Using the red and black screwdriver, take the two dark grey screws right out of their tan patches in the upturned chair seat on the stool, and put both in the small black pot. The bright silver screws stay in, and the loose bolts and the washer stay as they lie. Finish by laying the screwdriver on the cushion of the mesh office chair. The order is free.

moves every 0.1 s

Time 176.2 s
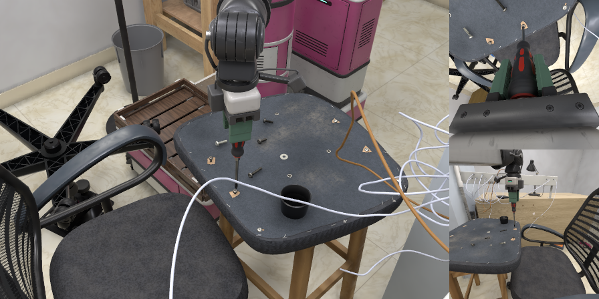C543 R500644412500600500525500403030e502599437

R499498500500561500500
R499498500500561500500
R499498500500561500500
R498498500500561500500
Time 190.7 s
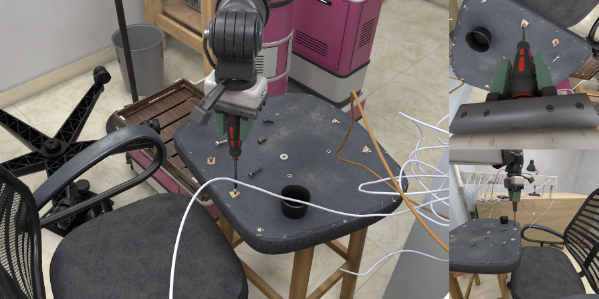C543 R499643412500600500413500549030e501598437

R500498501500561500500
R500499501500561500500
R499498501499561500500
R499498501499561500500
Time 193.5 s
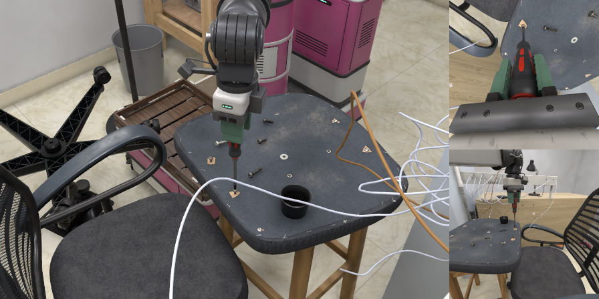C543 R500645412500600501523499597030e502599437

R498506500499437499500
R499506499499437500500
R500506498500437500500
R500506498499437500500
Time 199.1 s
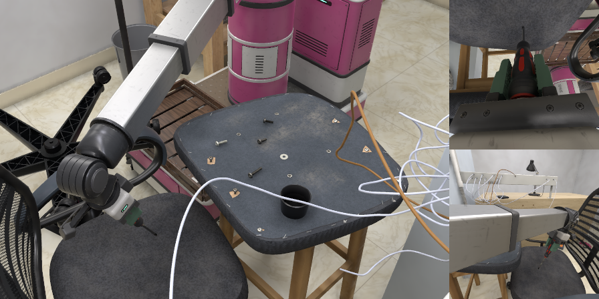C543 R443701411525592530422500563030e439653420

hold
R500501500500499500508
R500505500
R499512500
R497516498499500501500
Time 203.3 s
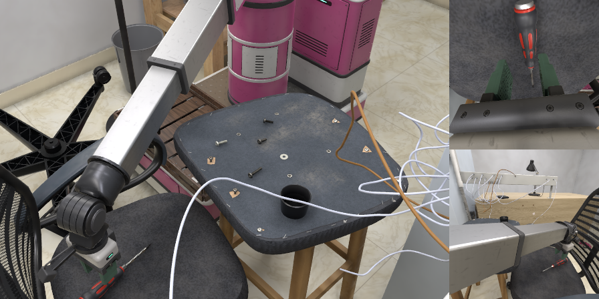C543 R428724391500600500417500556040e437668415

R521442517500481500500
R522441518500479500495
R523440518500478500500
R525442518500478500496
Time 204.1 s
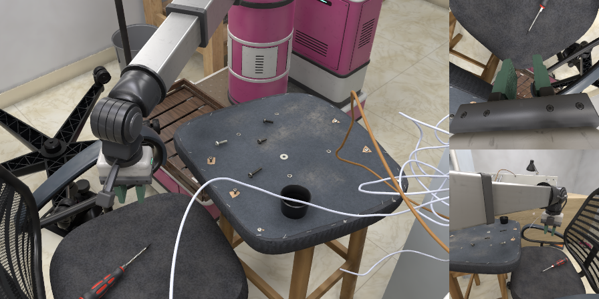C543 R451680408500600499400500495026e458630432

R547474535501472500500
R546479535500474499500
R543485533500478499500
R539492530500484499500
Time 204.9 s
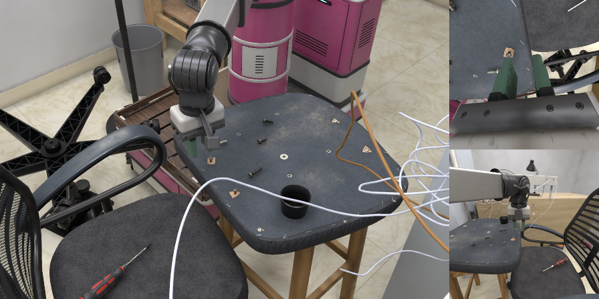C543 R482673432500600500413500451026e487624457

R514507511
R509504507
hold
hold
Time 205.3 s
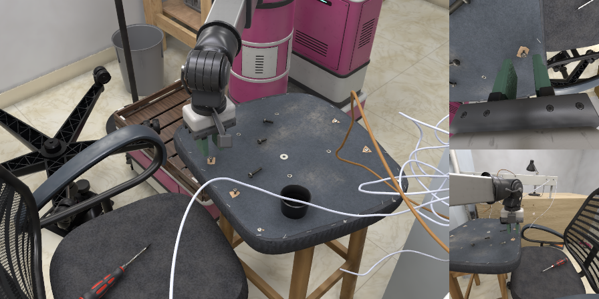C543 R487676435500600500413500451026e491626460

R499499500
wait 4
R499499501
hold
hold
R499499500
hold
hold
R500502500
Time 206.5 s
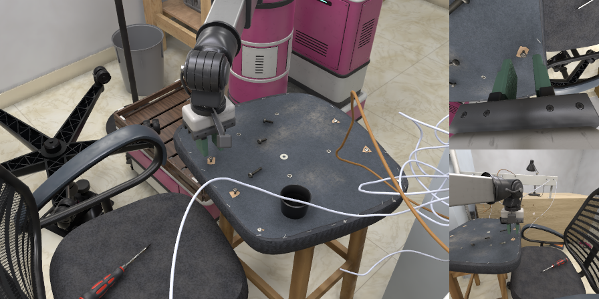C543 R486676435500600500413500451026e491626460

R500507500
R500512501
R499516501
R499515501
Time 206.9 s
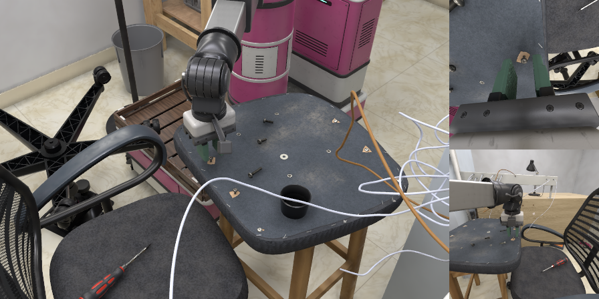C543 R487681435500600500413500451026e491630460

R499513500
R500509500
R500505500
hold
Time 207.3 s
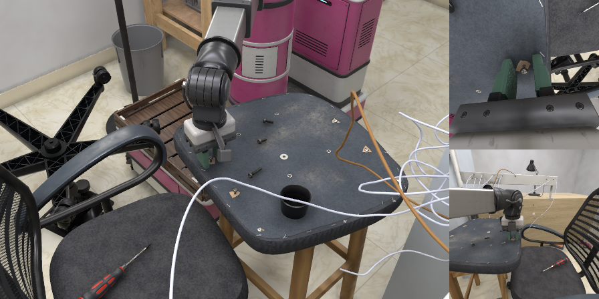C543 R487685435500600500413500451026e491634460

hold
R499499500500500500474
hold
hold
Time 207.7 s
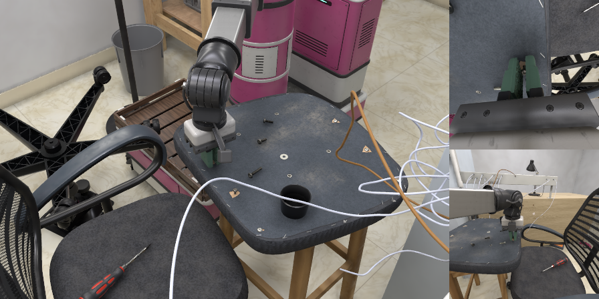C543 R487685435500600500413500451009e491635460

hold
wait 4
R499496501
R500492500
R502484498
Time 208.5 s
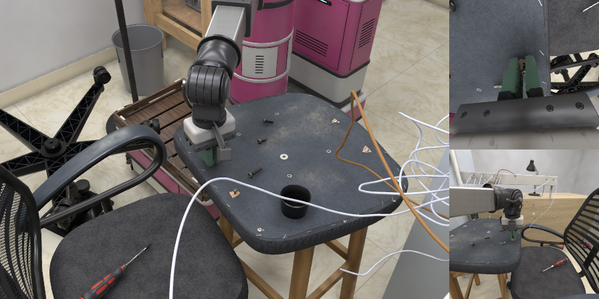C543 R487684435500600500413500451009e491633460

R506477495
R512473490
R518473484
R525480479
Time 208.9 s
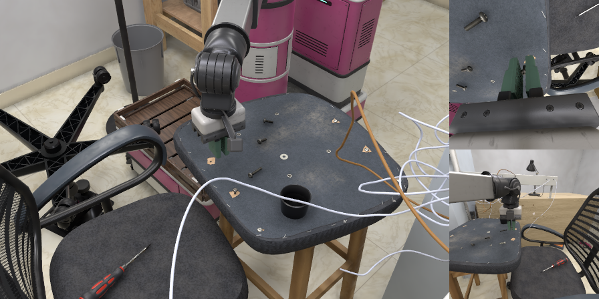C543 R493673430500600500413500451009e495625456

R530488475
R533494472
R534498471
R534499471
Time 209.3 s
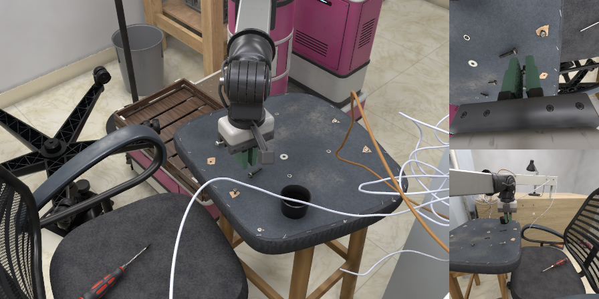C543 R504671420499600500413500451009e506622445

R534499472
R534499471
R534499472
R532499473
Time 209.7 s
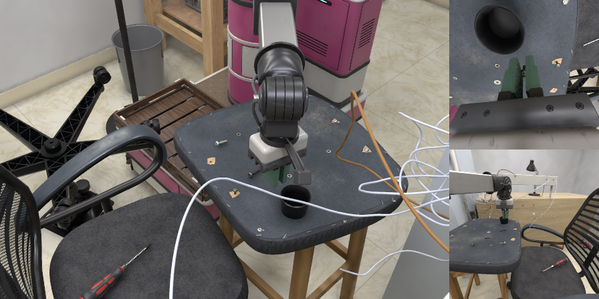C543 R519672408499600500413500451009e518623434

R529498475
R522498481
R515499488
R506499495
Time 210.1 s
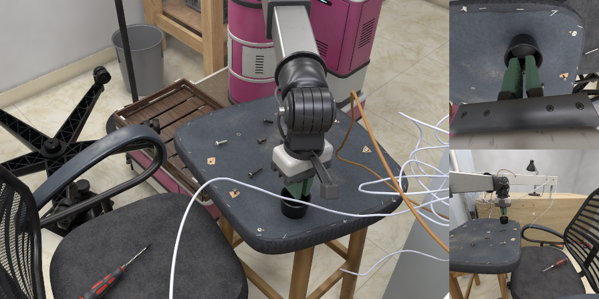C543 R529672400500600500413500451009e527623426

hold
hold
hold
R500500501
R500502501
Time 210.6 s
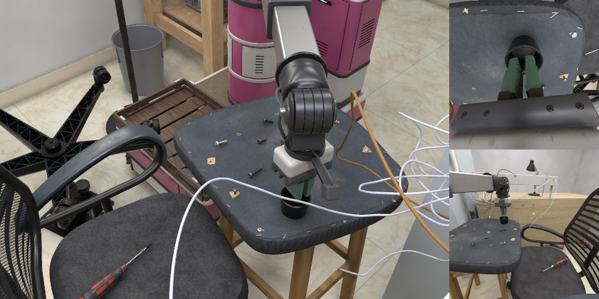C543 R529671400500600500413500451009e527623425

R499505501
R499506502
R499505502
R499503502500500500517
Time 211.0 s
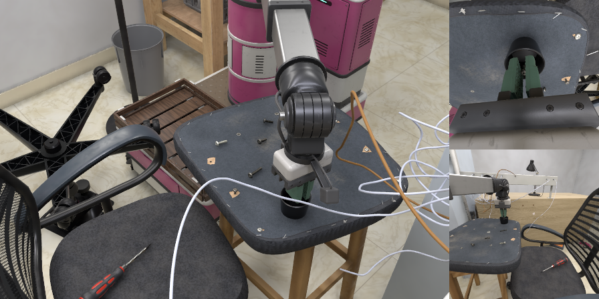C543 R529674401500600500413500451009e527625426

R499501501
hold
hold
hold
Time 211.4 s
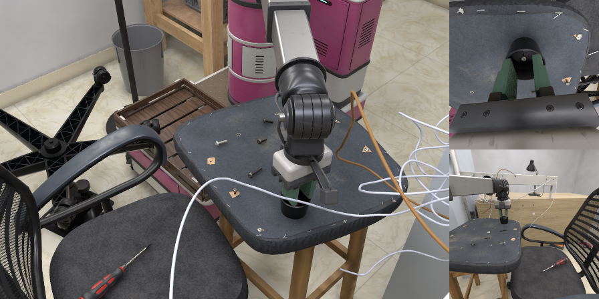C543 R529675401500600500413500451026e527626426

hold
hold
hold
R499496500
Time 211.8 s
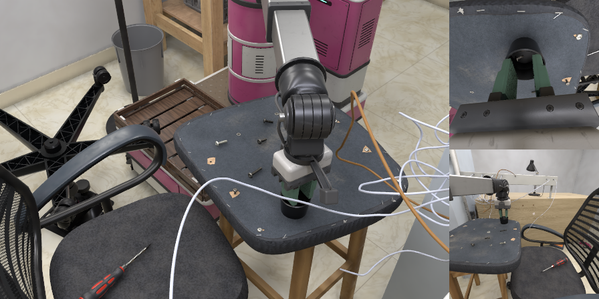C543 R529675401500600500413500451026e527626426

R496493501
R488491505
R478492509
R468494513
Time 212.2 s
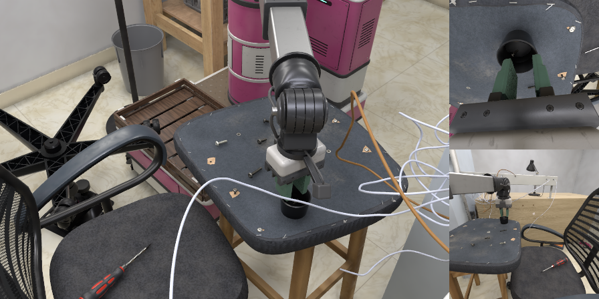C543 R524672402500600500413500452026e523623428

R462497515
R460500515
R462502514
R466504513
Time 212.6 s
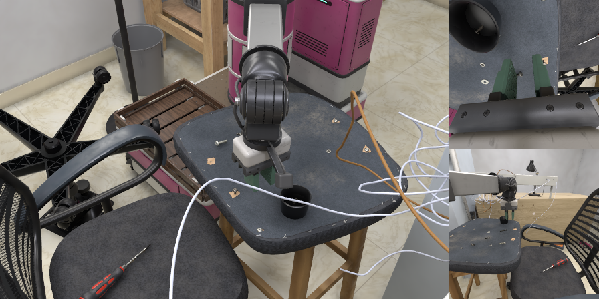C543 R509673408500600500413500451026e510624433

R471506512
R479506509
R486503505
R492501502
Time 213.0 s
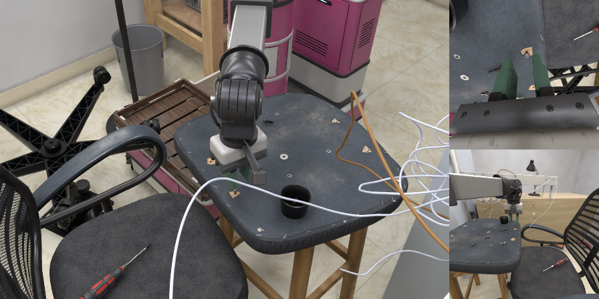C543 R500675412500600500413500451026e502626437

hold
hold
hold
R500502501
R500507501
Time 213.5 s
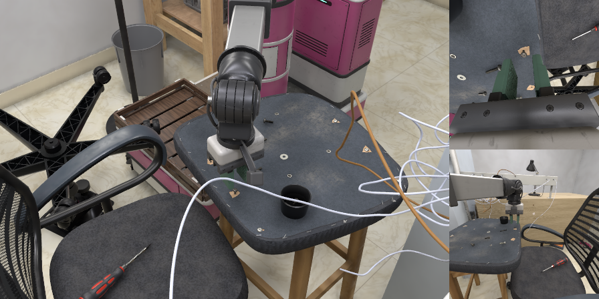C543 R499676412500600500413500451026e502626437

R500513501
R500517501
R499516501
R499513500
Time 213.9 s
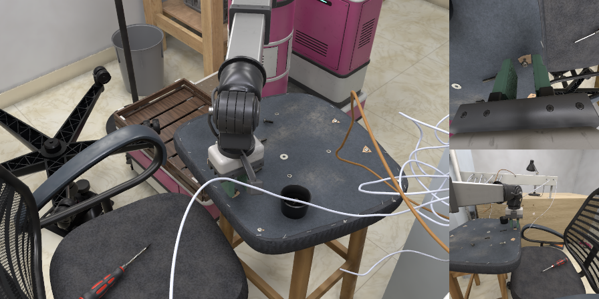C543 R500682412500600500413500451026e502632437

R499509500
R500505500
R500501501
hold
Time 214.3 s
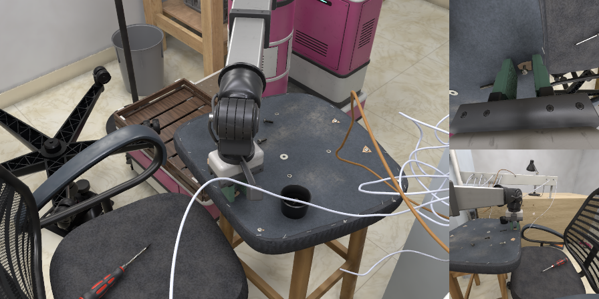C543 R500685412500600500413500451026e502635437

R499499501500500499474
hold
hold
hold
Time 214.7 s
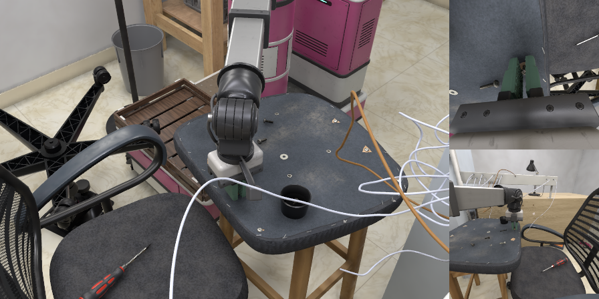C543 R500685412500600500413500451009e501635437

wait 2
R500496500
R500491500
R502481500
R505473499
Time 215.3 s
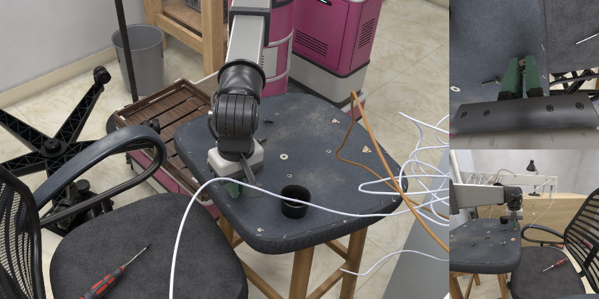C543 R500682412500600500413500451009e502632437

R514470496
R523473493
R533482489
R540491487
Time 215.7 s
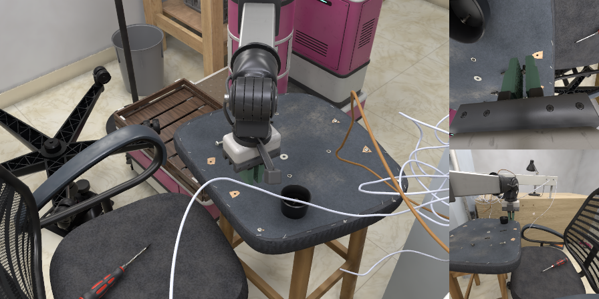C543 R509672409500600500413500451009e510623434

R542497487
R540499488
R530498491
R520498494
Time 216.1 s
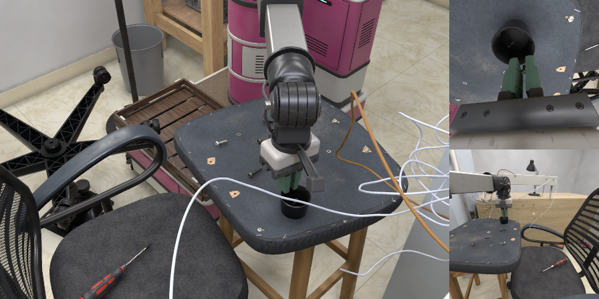C543 R525671404500600500413500451009e523623429

R509499498
R503499499
hold
hold
hold
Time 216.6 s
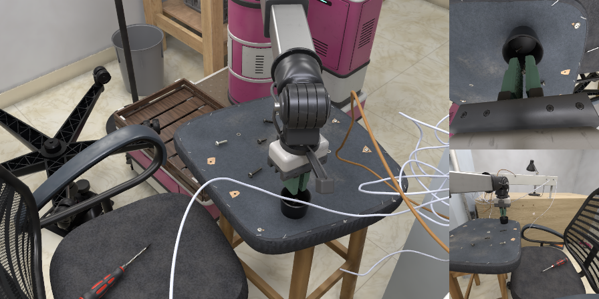C543 R527671403500600500413500451009e526622429

R500501500
R501502498
R502505496
R503506495
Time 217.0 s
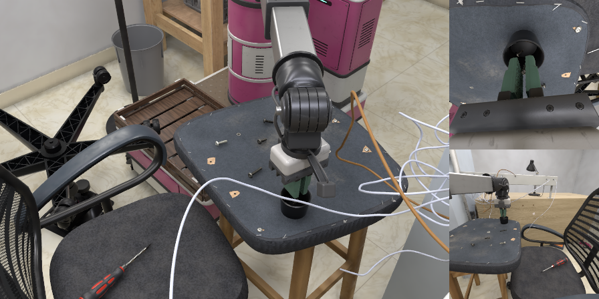C543 R528673402500600500413500451009e526624428

R502506495
R501503497500500500517
R500501498
R500499500
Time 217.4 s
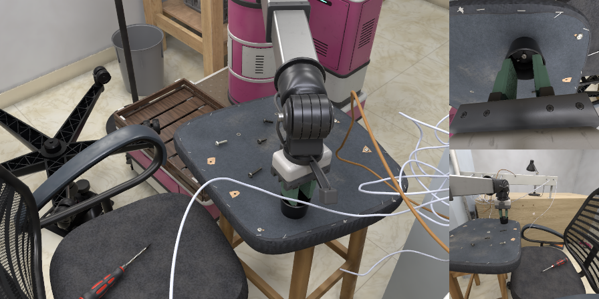C543 R529675401500600500413500451026e527626426

hold
hold
hold
hold
R499495500
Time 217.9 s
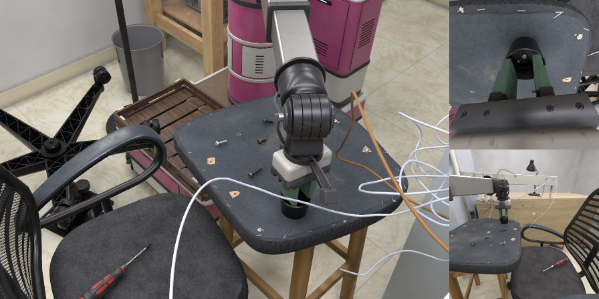C543 R529675401500600500413500451026e527626426

R499490500500500500508
R499480501
R498471503500500500516
R496463504
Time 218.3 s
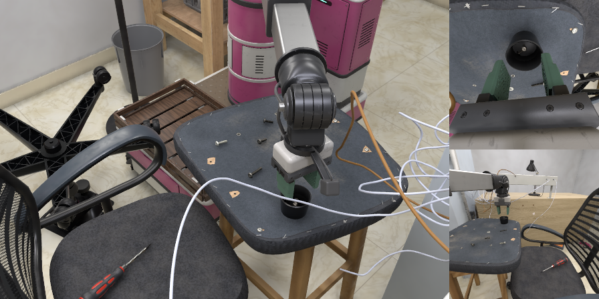C543 R529668401500600500413500451050e527620426

R495458505500500500515
R495457505
R496460505500500500506
R496470504
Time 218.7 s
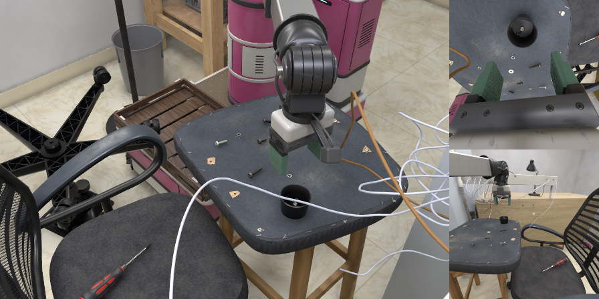C543 R527652403500600500413500451071e525605428

R497479503
hold
hold
R500498500
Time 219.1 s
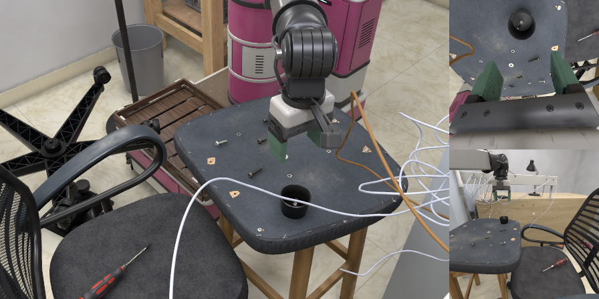C543 R526647404500600500413500451071e525601429

hold
hold
R499499501
hold
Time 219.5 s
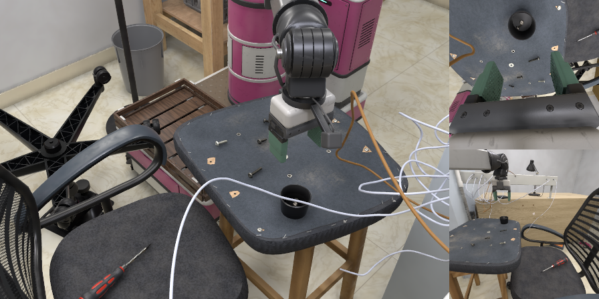C543 R526647404500600500413500451071e525601429

hold
hold
hold
hold
